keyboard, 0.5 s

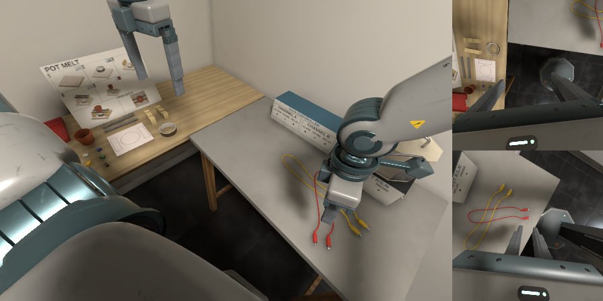R 252 437 177, 15 98 -10, -52 -1 -85, 27. L -170 239 438, 0 100 0, 82 0 -57, 128. Camera 1483, 0 76 65, 100 0 0

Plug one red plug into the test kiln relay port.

R> d19 f26 s4 k2 e20 l2
